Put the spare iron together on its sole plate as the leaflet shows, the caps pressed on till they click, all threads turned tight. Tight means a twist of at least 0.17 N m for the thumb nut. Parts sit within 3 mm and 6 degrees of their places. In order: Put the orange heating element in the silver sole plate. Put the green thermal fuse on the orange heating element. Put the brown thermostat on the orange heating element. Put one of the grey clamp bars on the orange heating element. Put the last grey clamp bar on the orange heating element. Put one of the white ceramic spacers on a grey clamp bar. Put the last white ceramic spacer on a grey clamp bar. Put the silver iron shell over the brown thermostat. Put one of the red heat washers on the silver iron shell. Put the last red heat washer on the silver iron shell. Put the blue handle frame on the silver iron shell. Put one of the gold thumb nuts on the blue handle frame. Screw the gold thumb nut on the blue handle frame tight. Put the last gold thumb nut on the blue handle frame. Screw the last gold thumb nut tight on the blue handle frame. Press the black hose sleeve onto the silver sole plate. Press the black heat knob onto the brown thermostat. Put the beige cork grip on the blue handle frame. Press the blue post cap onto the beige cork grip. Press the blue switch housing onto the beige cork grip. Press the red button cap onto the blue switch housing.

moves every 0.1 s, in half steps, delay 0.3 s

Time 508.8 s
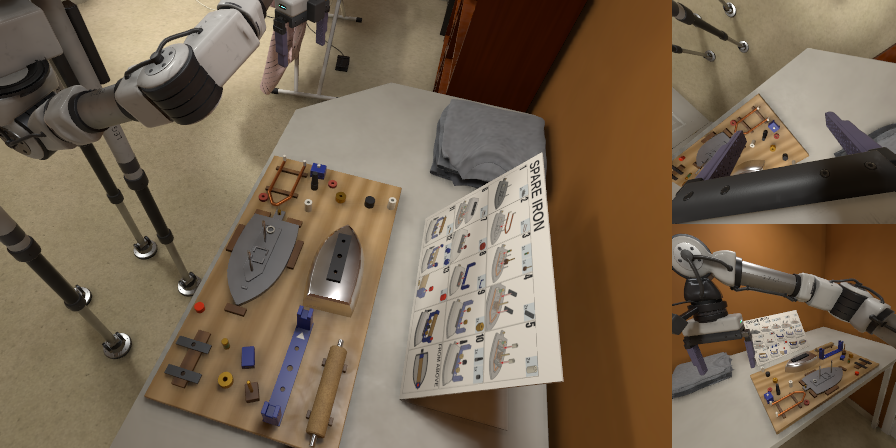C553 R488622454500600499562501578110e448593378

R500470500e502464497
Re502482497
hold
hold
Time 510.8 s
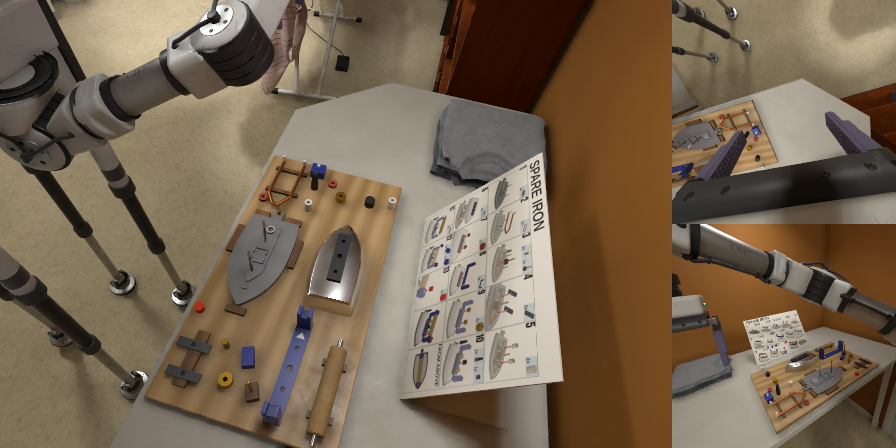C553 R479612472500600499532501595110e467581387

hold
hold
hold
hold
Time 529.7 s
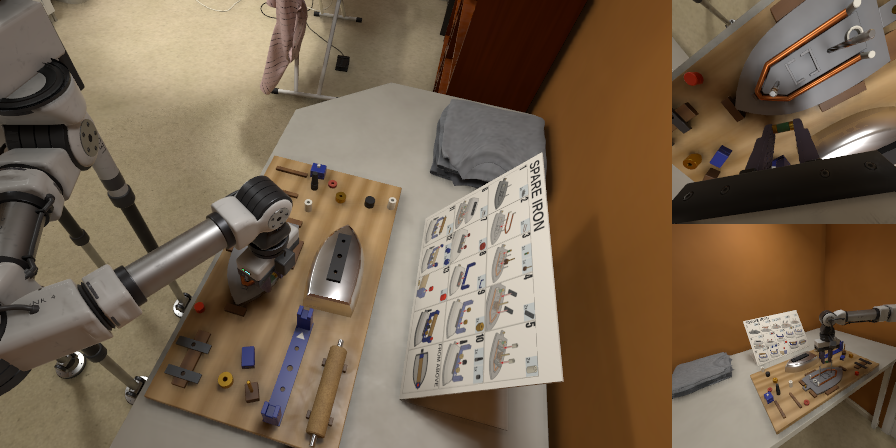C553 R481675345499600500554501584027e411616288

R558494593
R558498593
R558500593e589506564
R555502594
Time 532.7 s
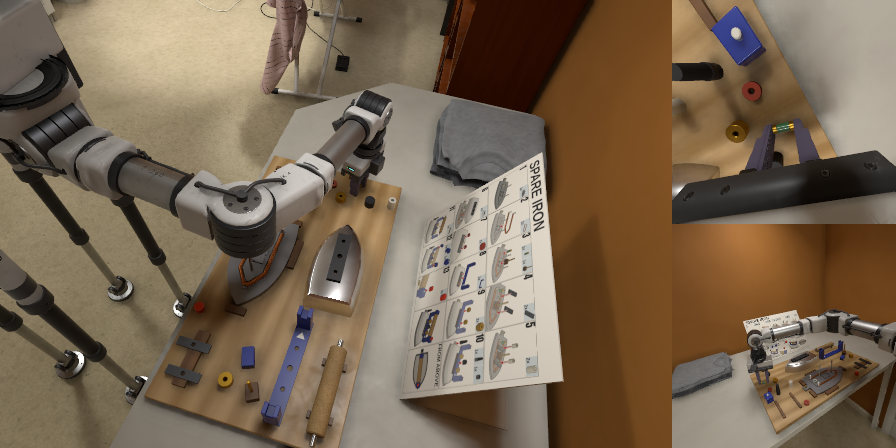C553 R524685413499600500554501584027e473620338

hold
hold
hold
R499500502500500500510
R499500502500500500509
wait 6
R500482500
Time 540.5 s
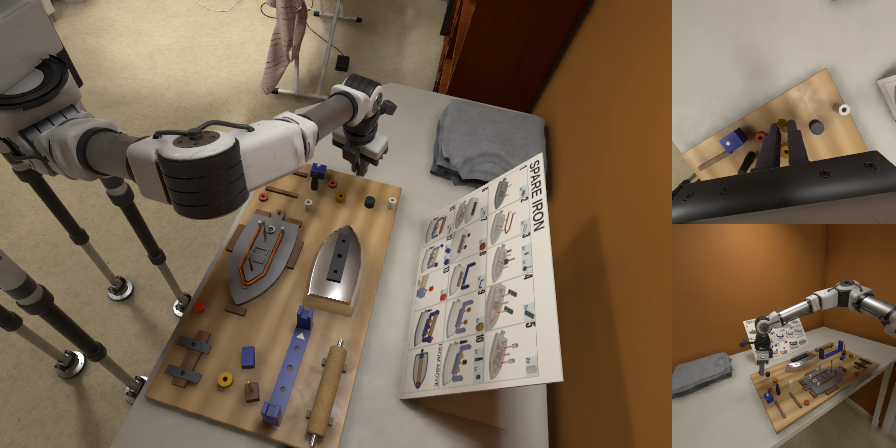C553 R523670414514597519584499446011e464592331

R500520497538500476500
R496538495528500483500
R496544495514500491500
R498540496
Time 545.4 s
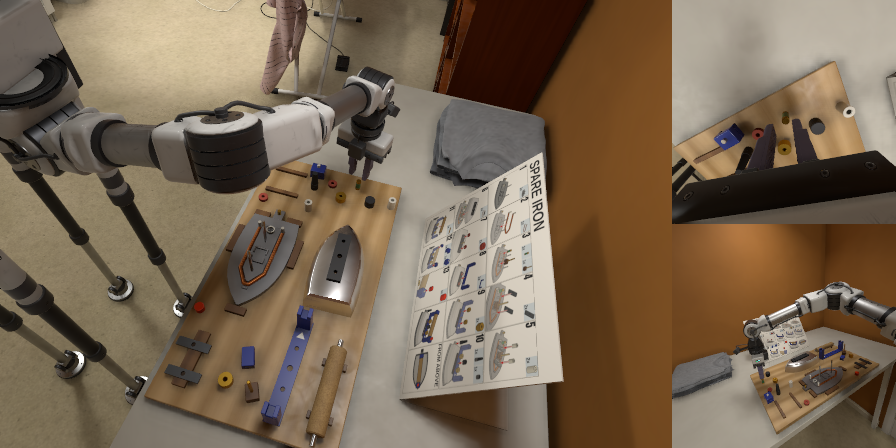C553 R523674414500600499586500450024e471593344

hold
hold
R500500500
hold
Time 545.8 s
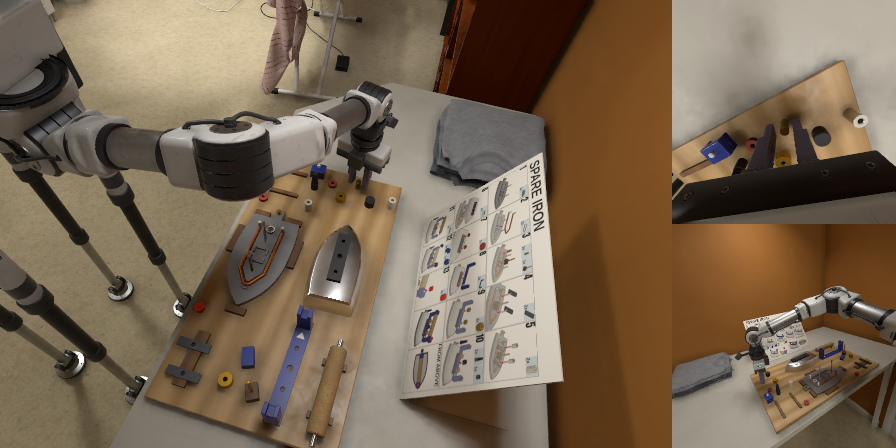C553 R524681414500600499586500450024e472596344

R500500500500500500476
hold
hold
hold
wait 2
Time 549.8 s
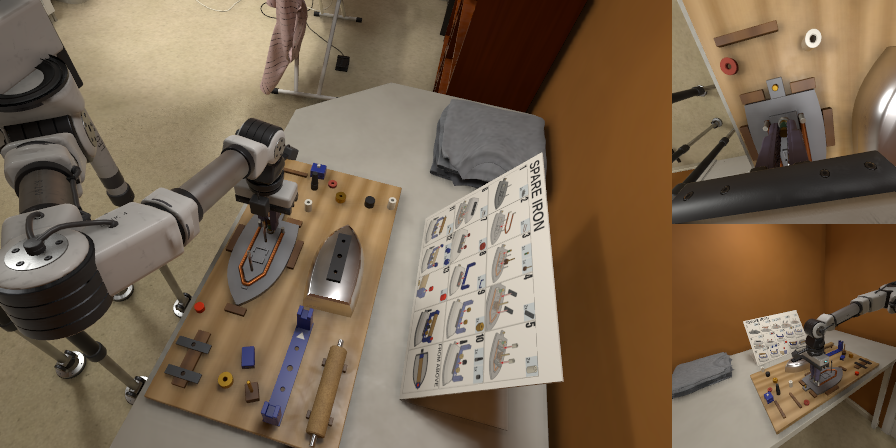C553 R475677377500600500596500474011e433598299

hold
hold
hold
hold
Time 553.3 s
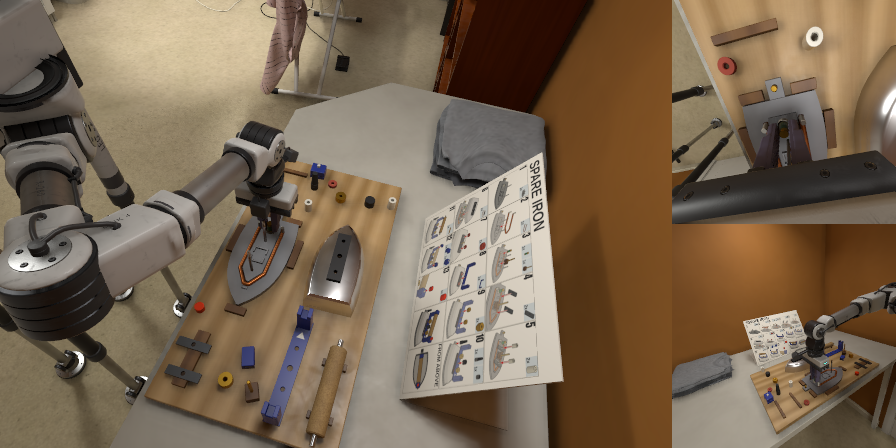C553 R475678377500600500596500474021e433599299

R501450496
R500424490500498500500
R500404480500496500514
R499398464502494501500
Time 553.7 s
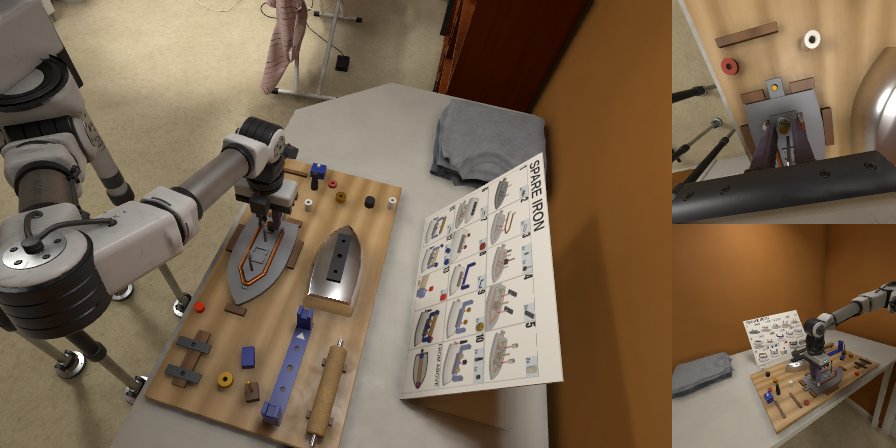C553 R475674377500600500596500474020e433597299

R500404447500492503500
R500418430499488502500
R500436413500486500500
R501456398500484500500
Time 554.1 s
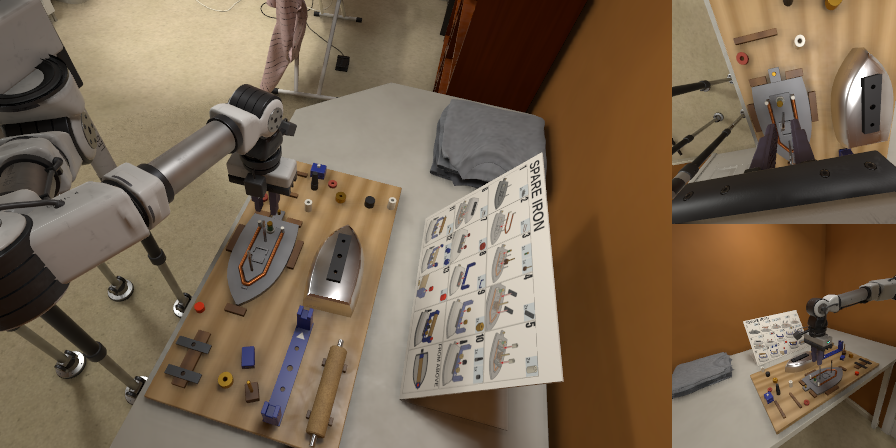C553 R475655371500600500597500477022e425590297

R502476391499482502500
R501492388499482502500
R501506388499482502500
R500516387498482499500
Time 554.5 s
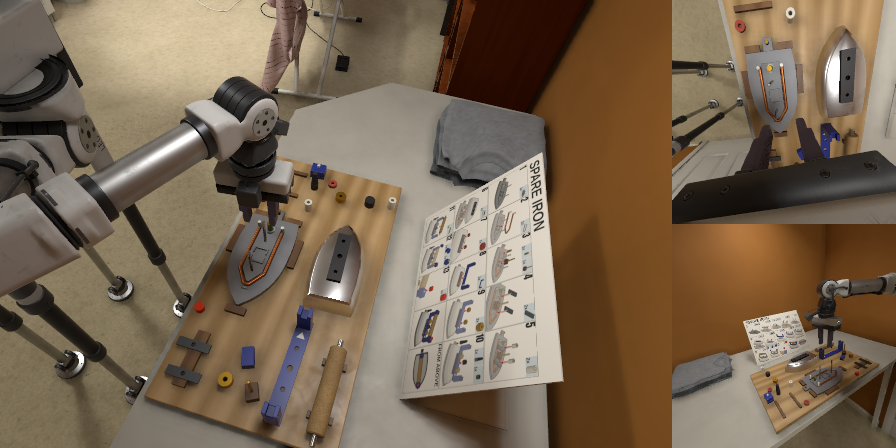C553 R475643353500600500599500487034e410590293

R500524390498482499500
R502532391499482502500
R502538394499482502500
R501544396497484500500
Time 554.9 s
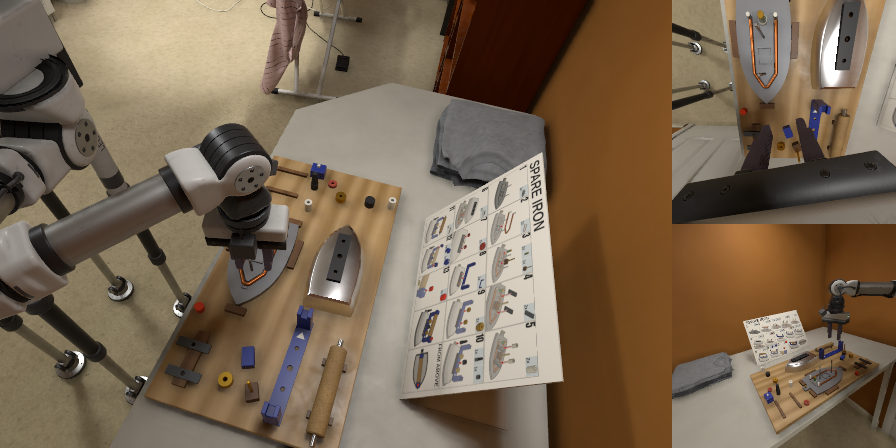C553 R475645331500600500600500500034e397597289

R501546398498484499500
R501550406498484499500
R502548421500486500500
R501540446
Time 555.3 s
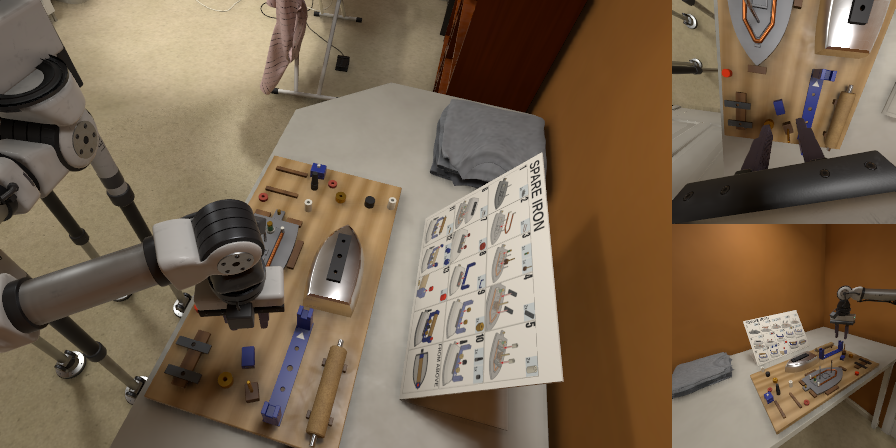C553 R475653309499600500599501512034e389605287

R501528468497496500500
hold
hold
R500500500500500500500
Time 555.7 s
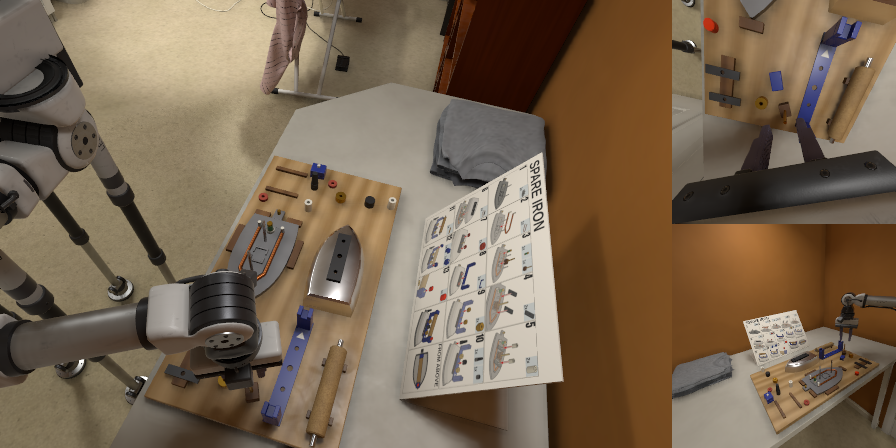C553 R475662295499600501598501520034e386611286

R500500500
hold
hold
R500508500
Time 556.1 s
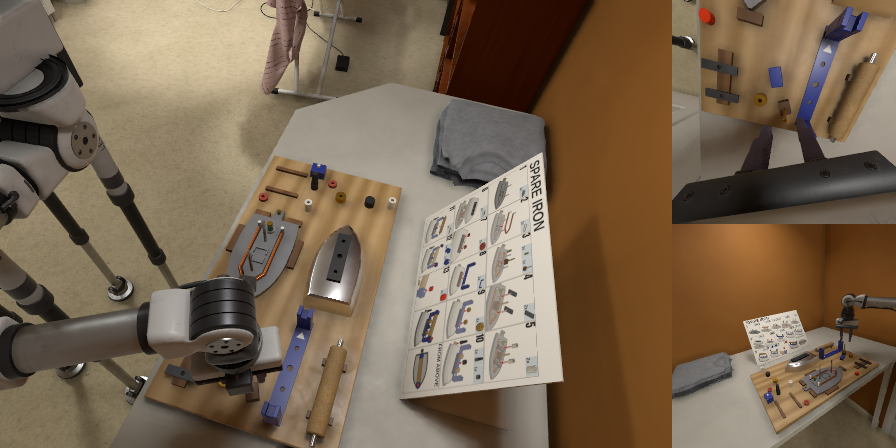C553 R475662294499600500598501521034e386612286

R500520500
R502536501
R502548501
R502554501
R500556500
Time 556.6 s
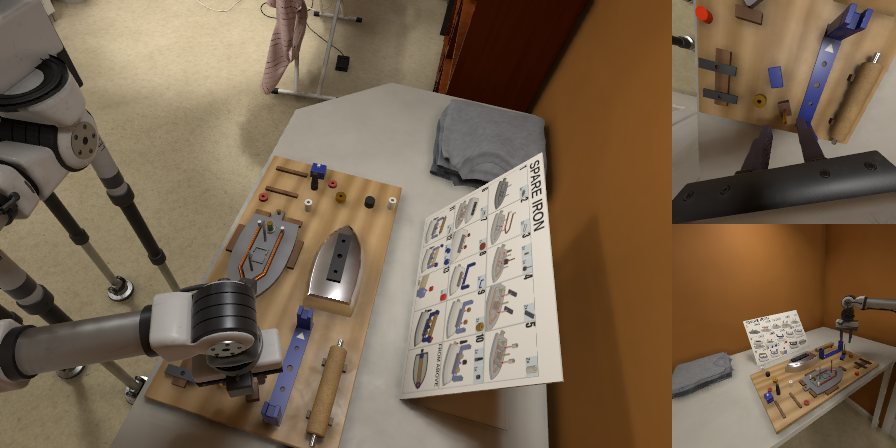C553 R475665294499600500598501521034e386613286

R500554500
R500550500
R500538500
R500526500
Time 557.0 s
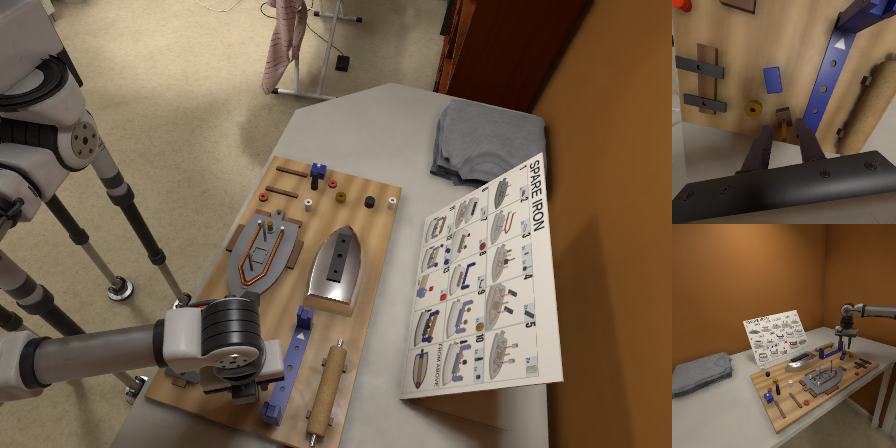C553 R475676294499600500598501521034e386618286

hold
hold
R500500500
hold
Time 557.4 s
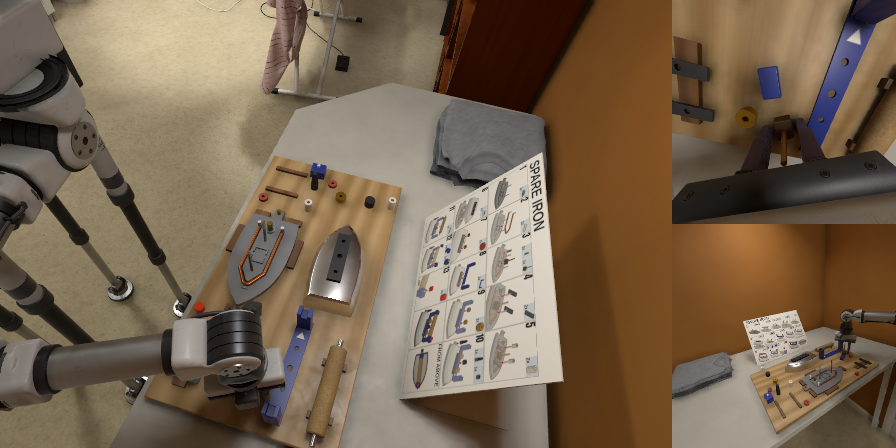C553 R475683294499600500598501521034e386622286

R500500500501500498477
hold
hold
hold
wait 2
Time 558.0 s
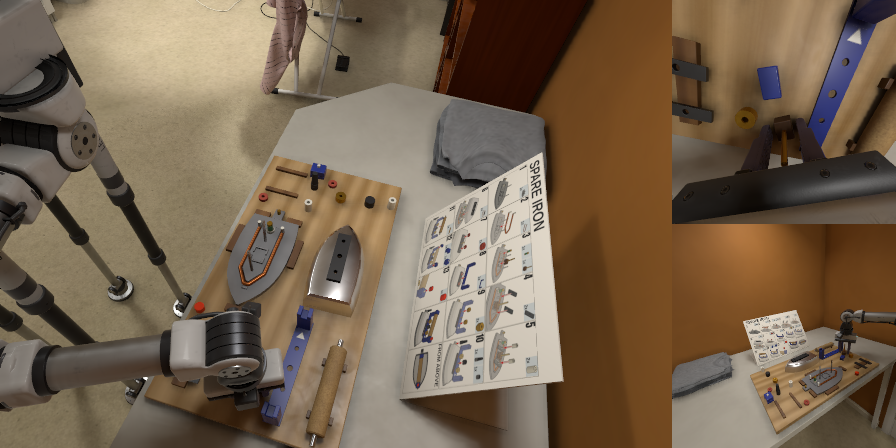C553 R475683294500600500598500521034e385622286

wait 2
R499484504500502500500
R499466512
R498444533500508500500
R495432556500512503500
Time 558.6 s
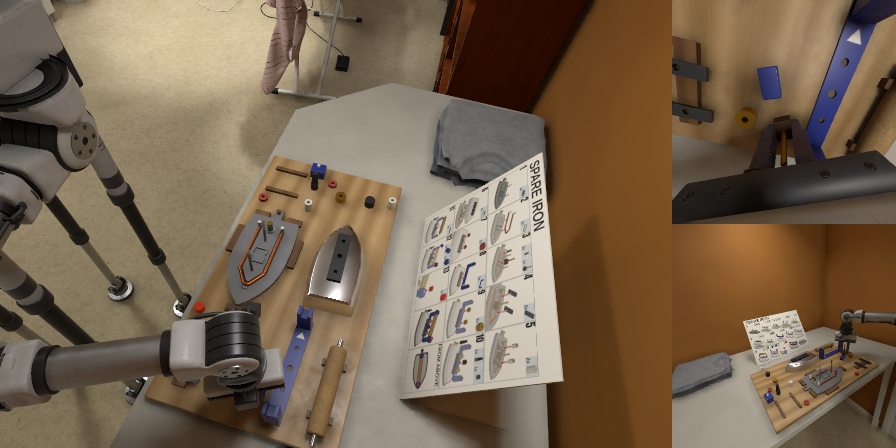C553 R475683294500600500598500521021e385622286

R495428576502516501500
R495430584500516500500
R493436590500518500500e523470502
R493440592502518501500
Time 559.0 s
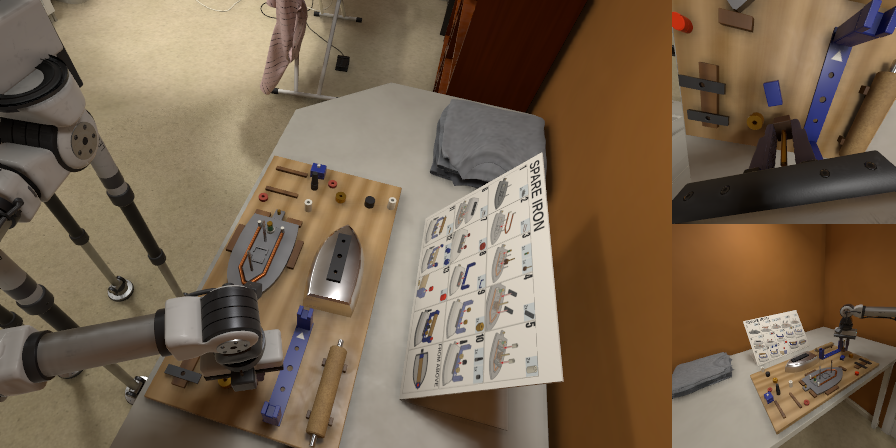C553 R475673301499600500599501516021e386617286

R494446595502520501500
R492452597502520501500
R490462603500520500500
R491474606501520498500
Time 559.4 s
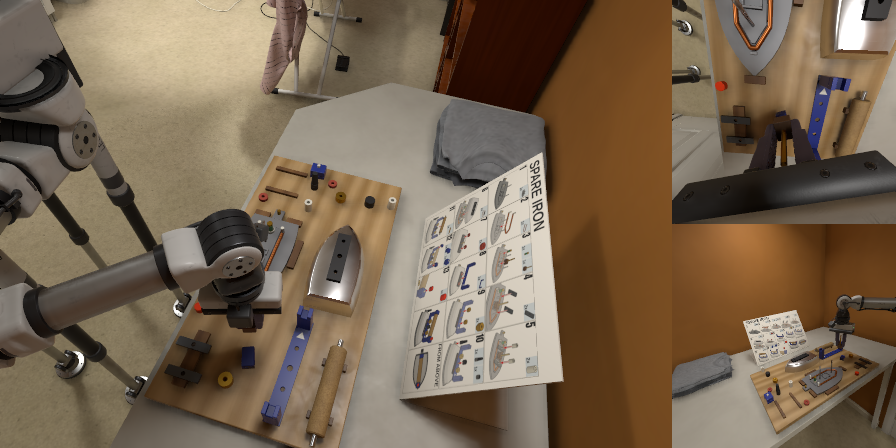C553 R474660318499600500600501503021e390610286

R492492607502522501500
R493516602502522501500
R494548588500518500500
R494572571501514498500
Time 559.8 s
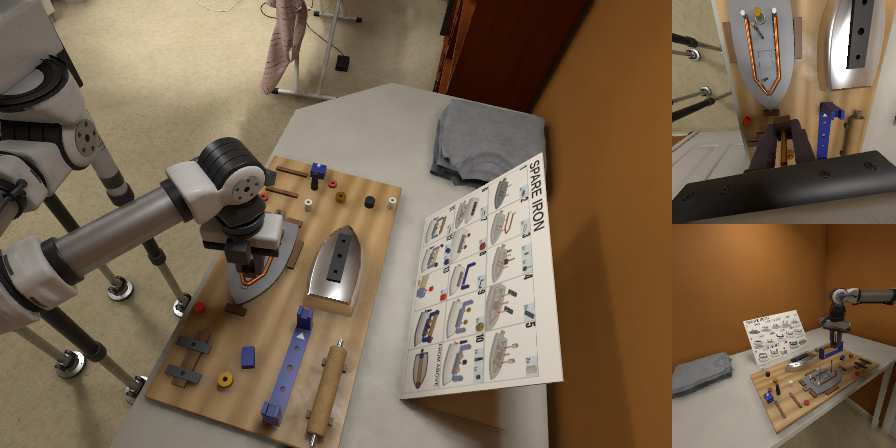C553 R472652339500600499599500489021e398602288

R497588548503510500500
R500588527
R499572512
R499548504
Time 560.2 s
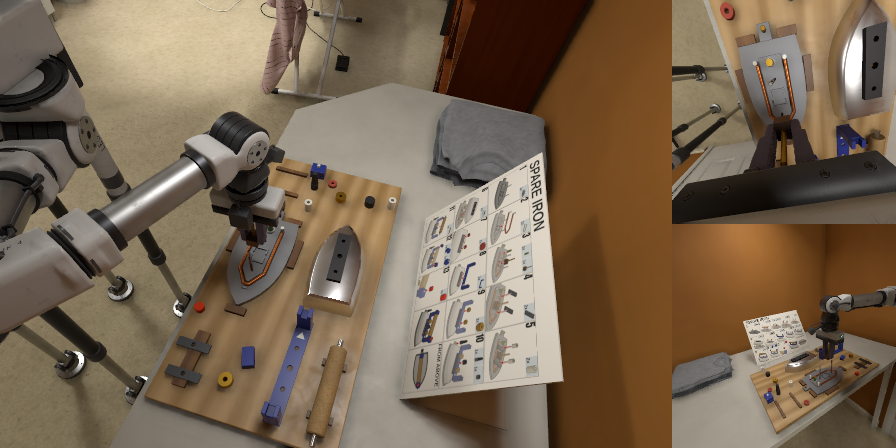C553 R471660357499600499597501476021e411600290

R499522502
R500506500
R501500498500502500500
hold
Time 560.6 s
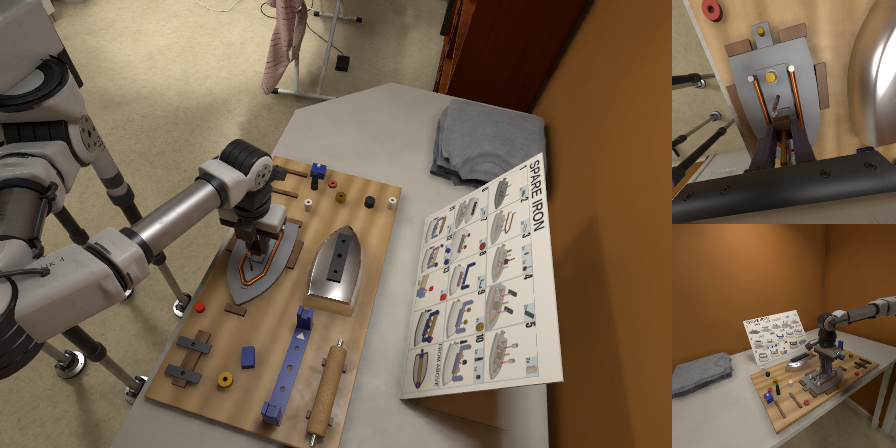C553 R470675361499600500596501474021e415607290

R500500500
hold
hold
hold
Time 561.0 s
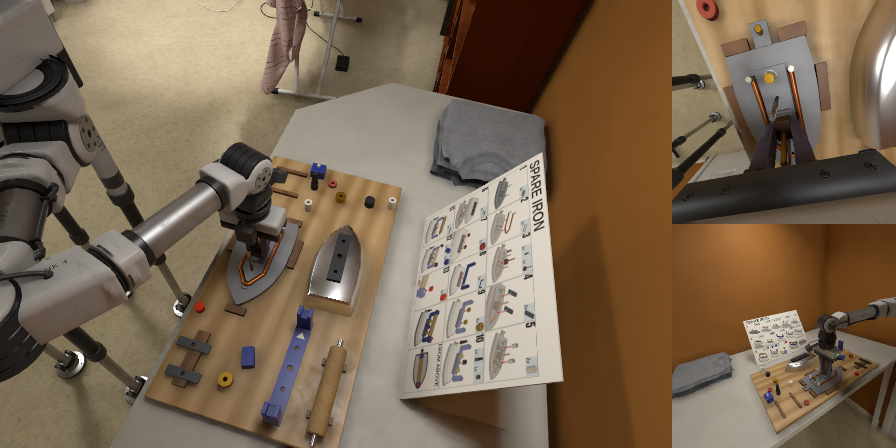C553 R471675361499600500596501473021e415607290

hold
R500502500
R500506500
R499510502
R499512502
R500512500
R500512500
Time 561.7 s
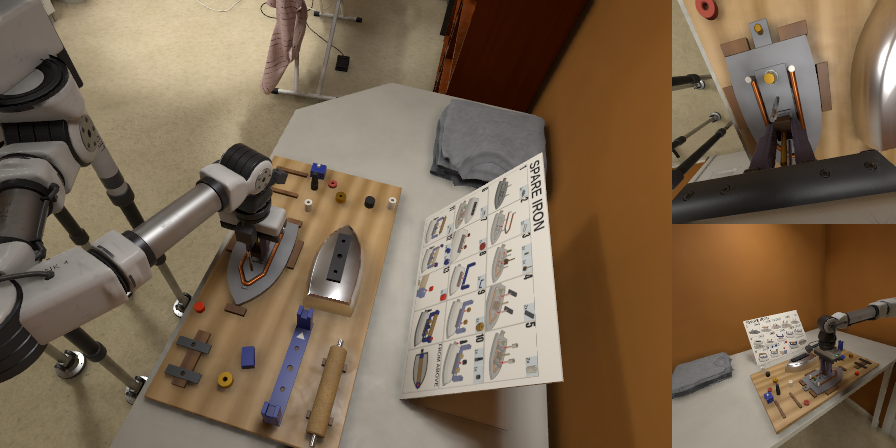C553 R470676361499600500596501473021e415607290

R500500500
hold
hold
hold
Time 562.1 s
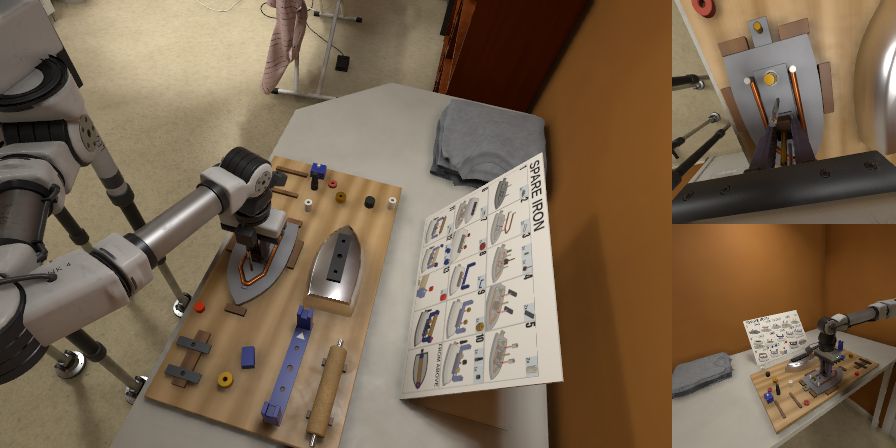C553 R470678361500600501596501473021e415608290

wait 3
R498500499
hold
R500500497
R500500500500498500500
R500500500
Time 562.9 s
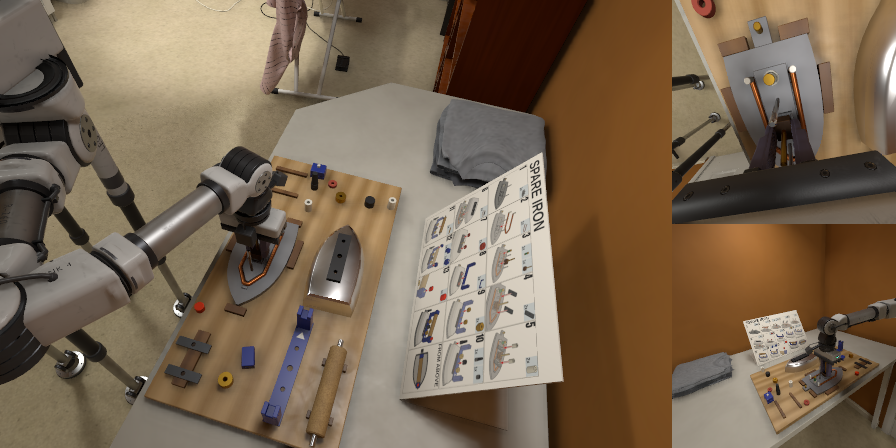C553 R470678361499600500596501473021e415608290

hold
hold
R500504500
R500506500
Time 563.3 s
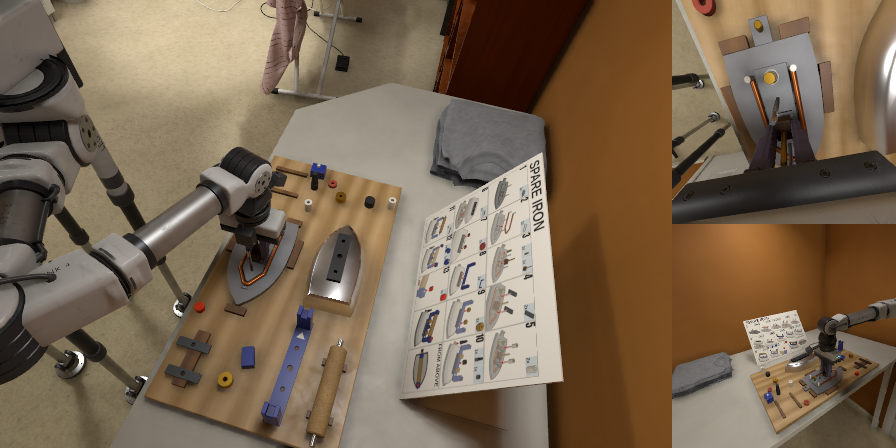C553 R470678361499600500597501474021e415608290

R500508500
R500508500
hold
R500500500
hold
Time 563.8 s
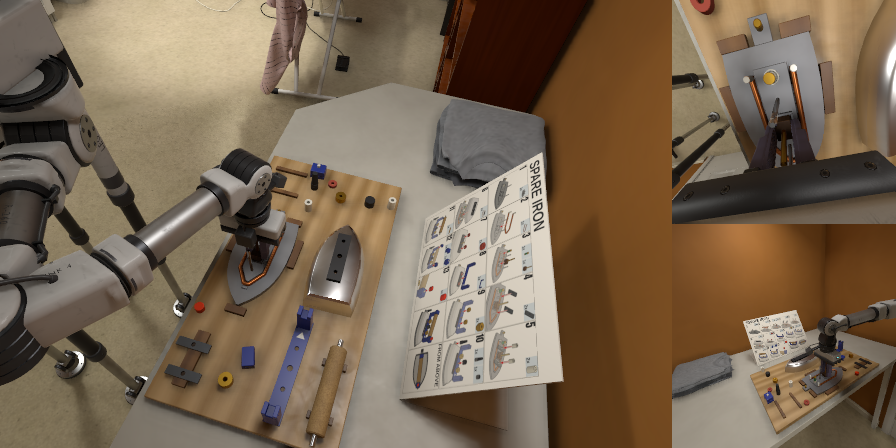C553 R470679361499600500597501474021e415609289

hold
hold
hold
hold
R500500500500500500510
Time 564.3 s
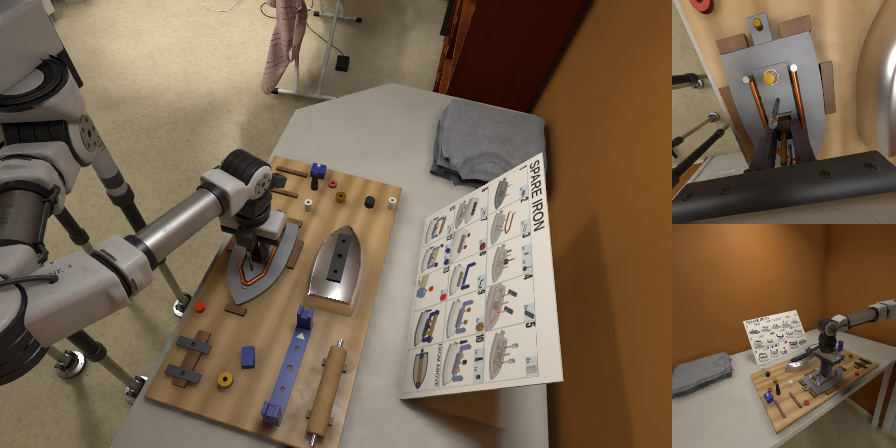C553 R470679361499600500597501474021e415609290

R500500500500500500509
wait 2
R500494500500500500540
R500478500500500500540
R498456496500500500540
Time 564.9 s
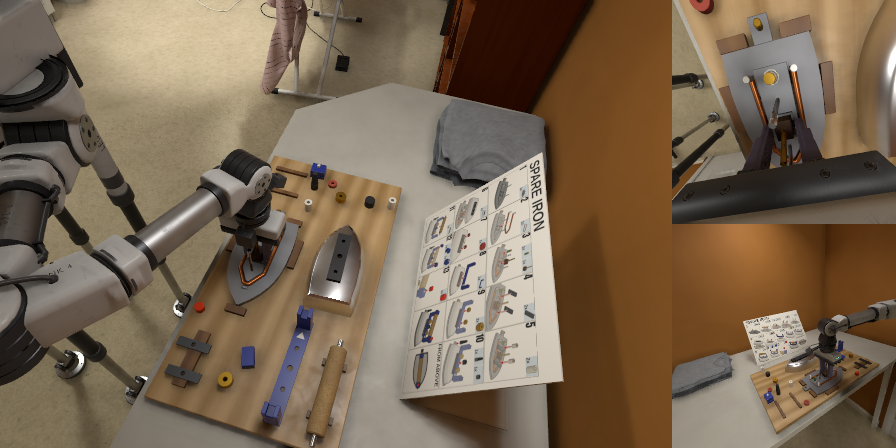C553 R470679361499600500597501474031e415609289

R496426489500500500540
R488406479500500500540
R480402460
R470418440
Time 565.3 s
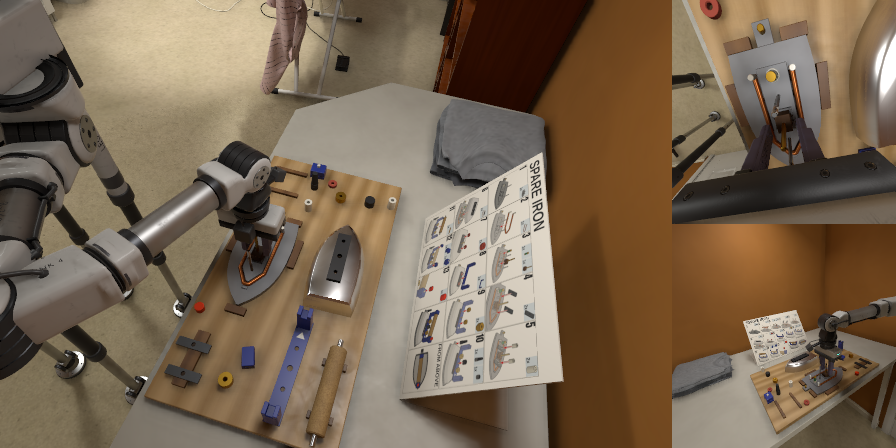C553 R470673360499600500597501474041e414607290

R461448418
R454480405
R450510400
R452530401
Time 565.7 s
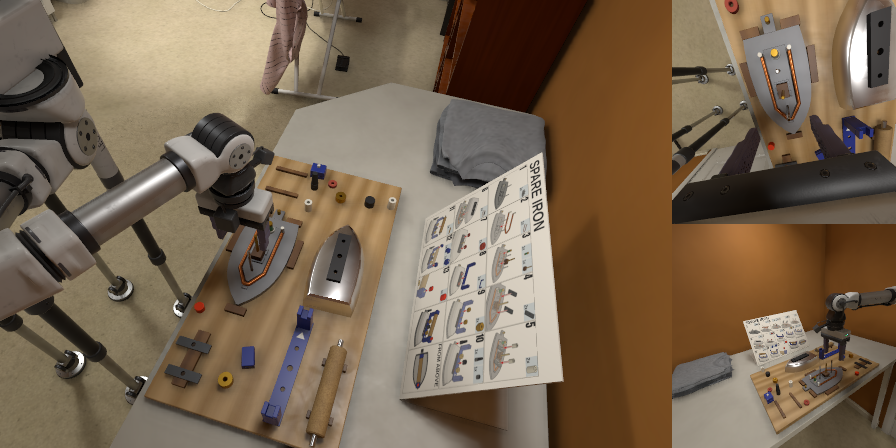C553 R466655351500600500597500474072e402599289

R454546405
R456556409497502500500
R461562418
R467560430
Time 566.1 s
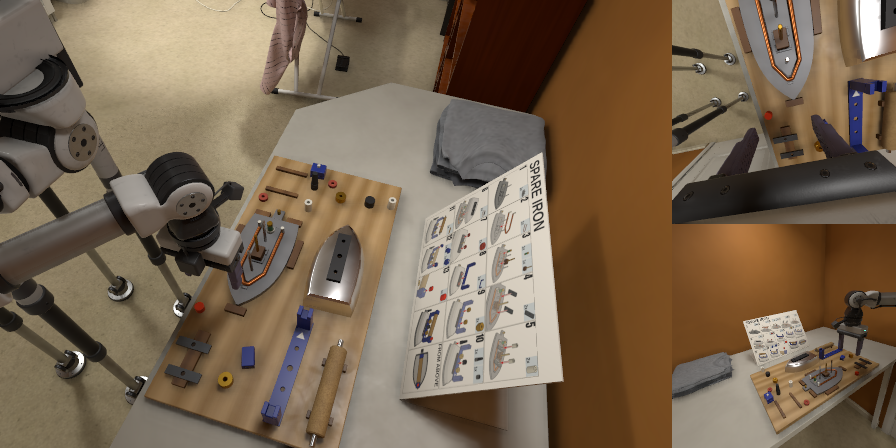C553 R456657331500600501597500474074e379605288

R478548453
R488534473
R496518489
R498506496
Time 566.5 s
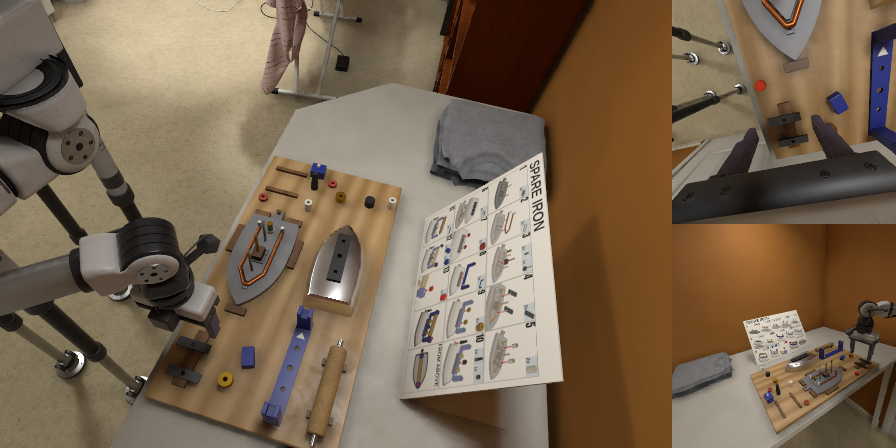C553 R448669316500600500596500473074e362614290

hold
hold
hold
R502510501
R502524501
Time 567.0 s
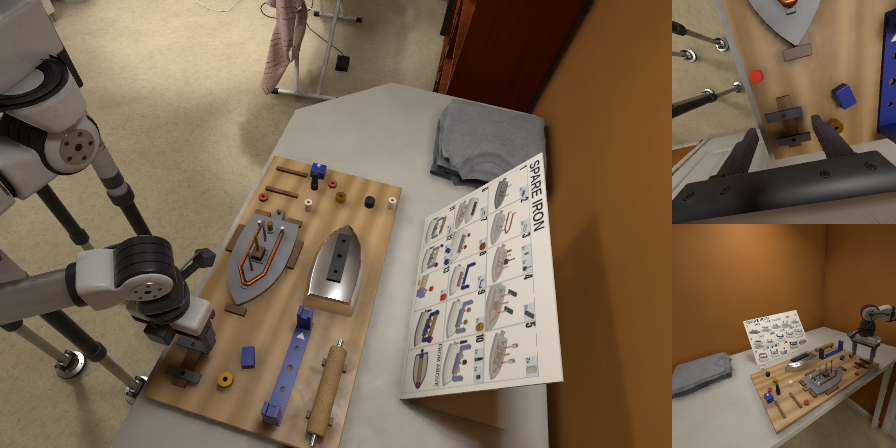C553 R447673313500600500596500473074e359616291

R500540503
R499548502
R499542502
R500530500
R500516500
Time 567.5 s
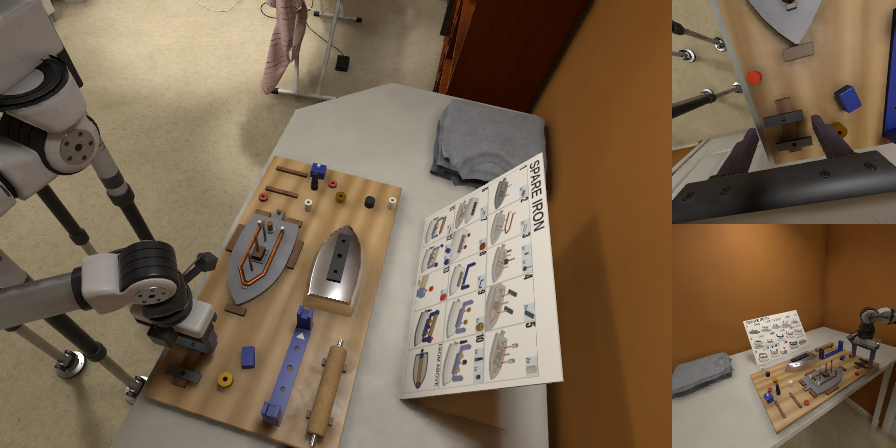C553 R447677314500600500596500473074e360618291

hold
hold
hold
R500500500500500500477
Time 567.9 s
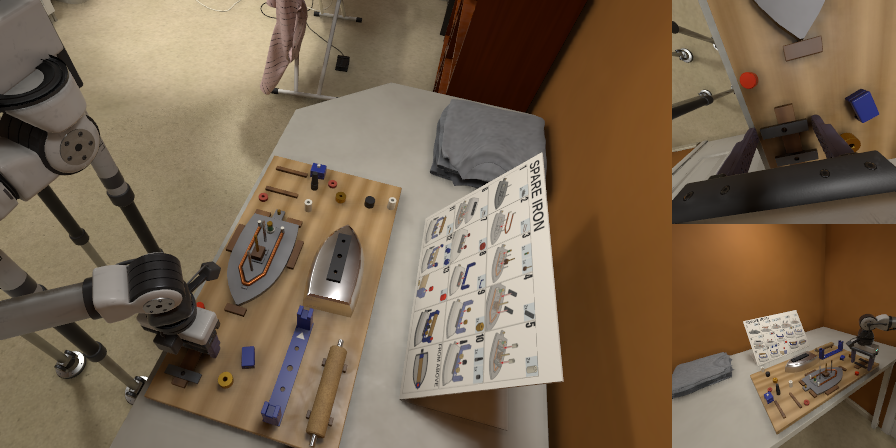C553 R447684314500600500596500473074e360621291

hold
hold
hold
hold
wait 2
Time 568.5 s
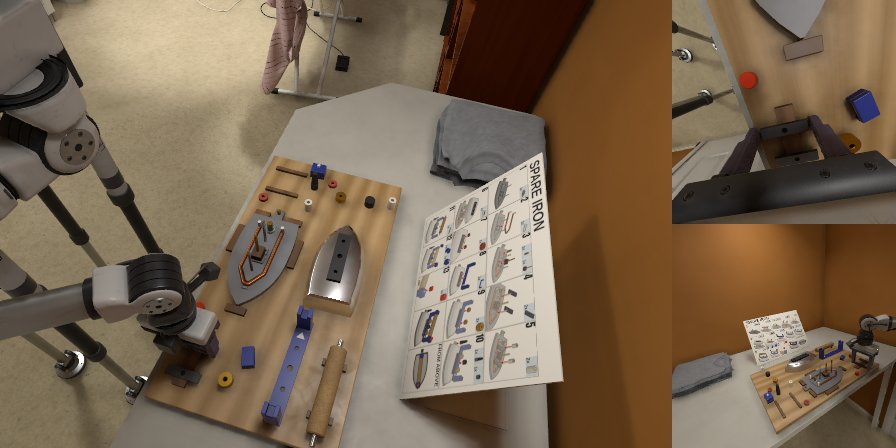C553 R447684314500600500596500473063e359621291

hold
R502482501e503502500
R504462508e505488496
R514444531
R525436556
R535436576
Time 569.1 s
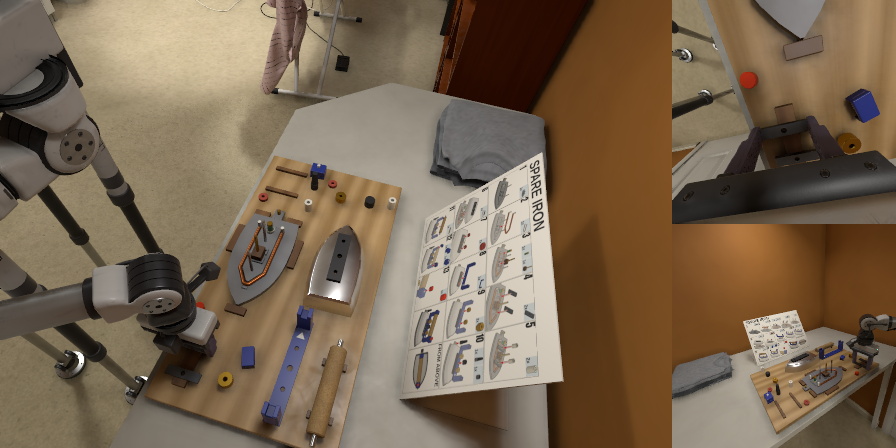C553 R447683314500600500596500473061e359621291

R539444584
R541452588
R540456593
R544460595
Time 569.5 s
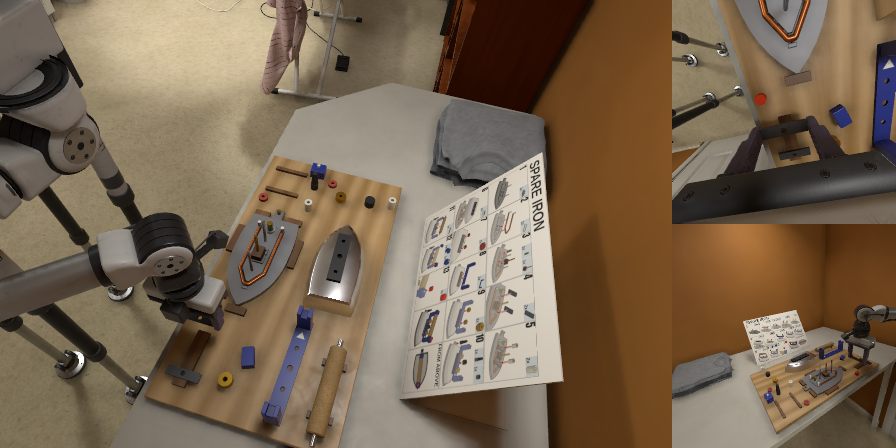C553 R452670324500600500596500473061e368615288

R542464597503498500500
R544472598
R544480598
R544494595
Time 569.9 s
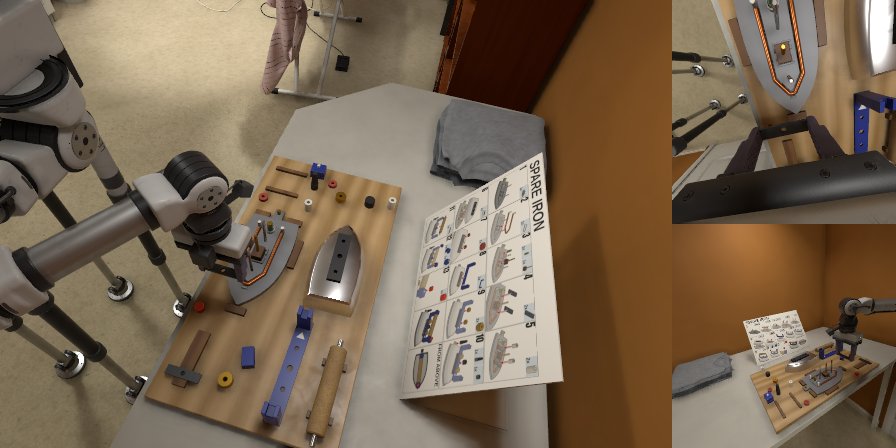C553 R460661342500600499596500473061e389607286

R539508584e604492531
R527520558
R513526530
R504520511
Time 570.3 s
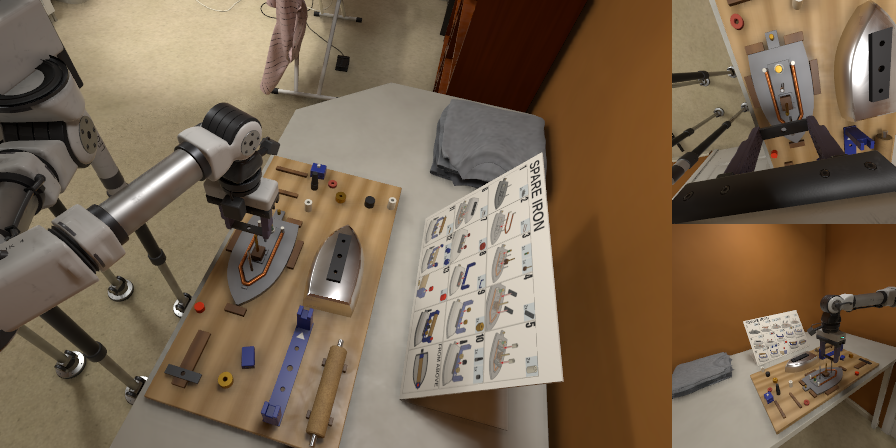C553 R469657362499600500597501474061e413600291

hold
hold
hold
hold
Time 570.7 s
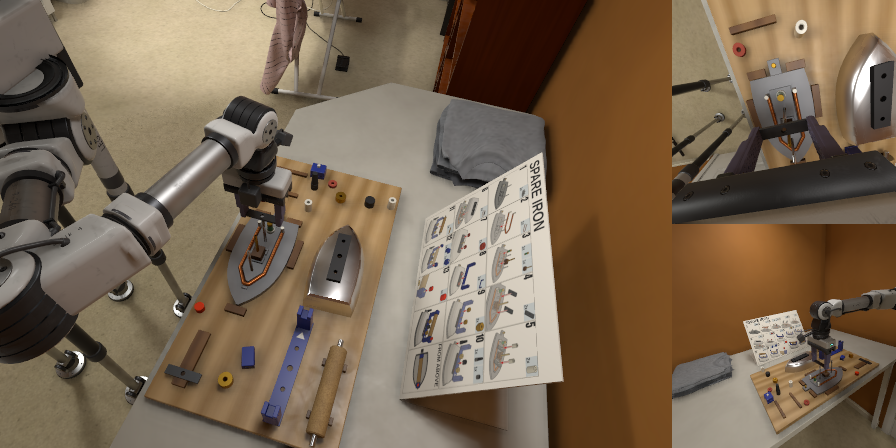C553 R473661370500600500597500474061e424601294

hold
R500502500
R501506498
R501508498497502500500
R501510498
R500510500
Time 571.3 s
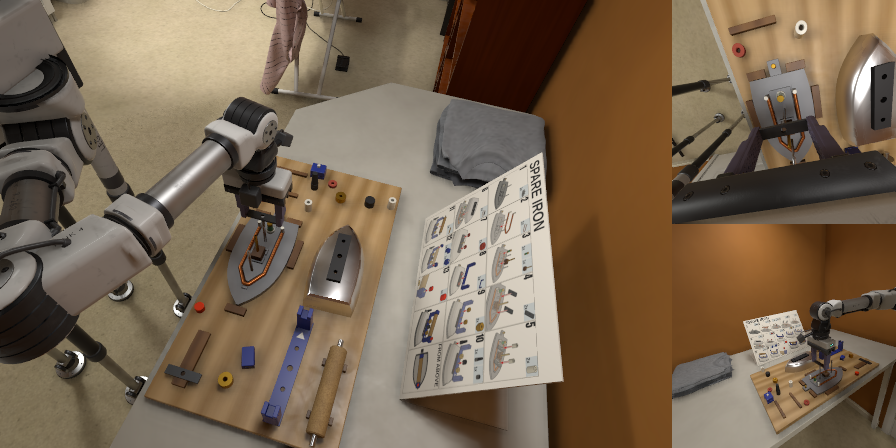C553 R473662370500600500597500474061e424601294

R500510500
R500508500
R500506500
hold
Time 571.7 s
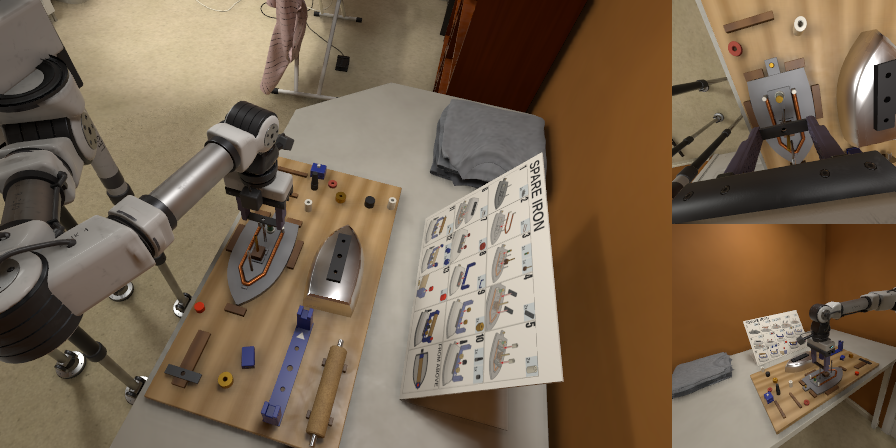C553 R473664370500600499596500473061e424602294

hold
R500500500
hold
R500504500
R500512500
R500522500
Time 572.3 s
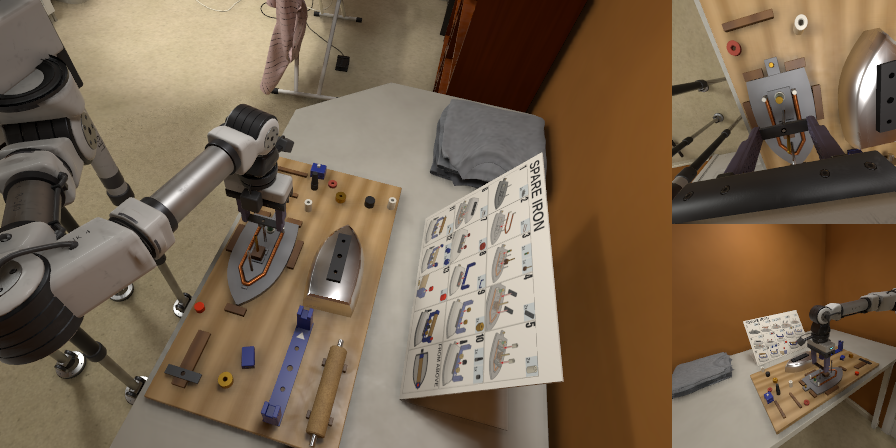C553 R473665370500600499596500473061e425602294

R500534500
R500542500
R500546500
R500544500
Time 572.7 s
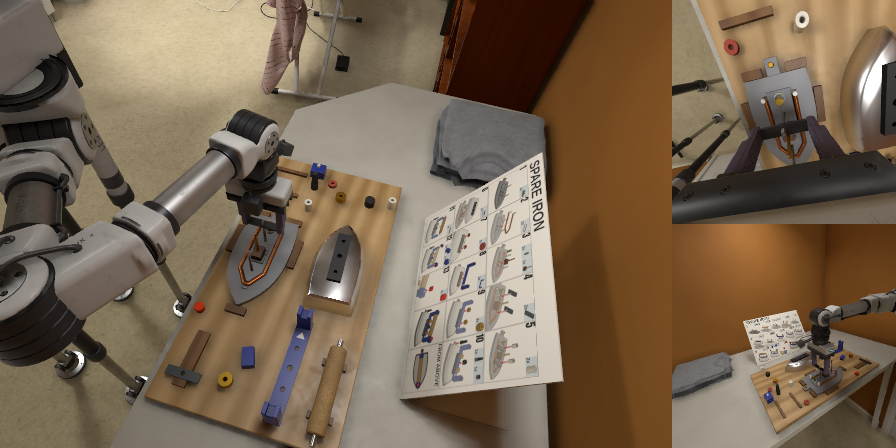C553 R473668370500600499596500473061e425603294

R500540500
R500530500
R500520500
R500512500
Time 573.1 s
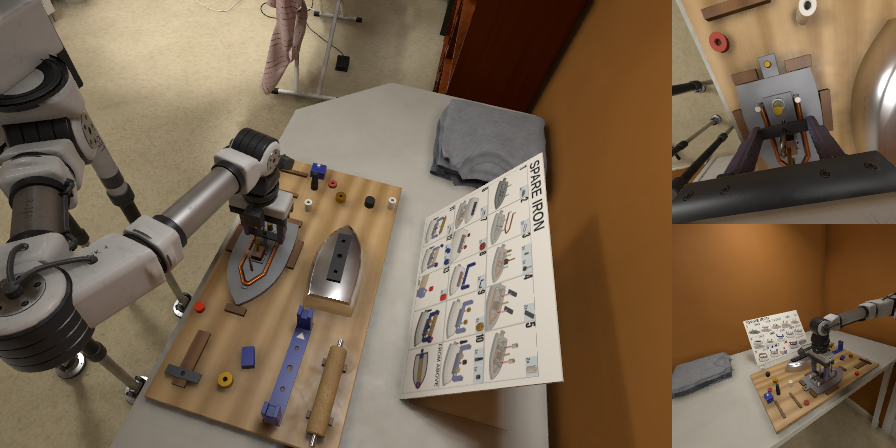C553 R473677370499600499596500473061e426608293

hold
hold
R500502500500500500510
R500502500500500500509
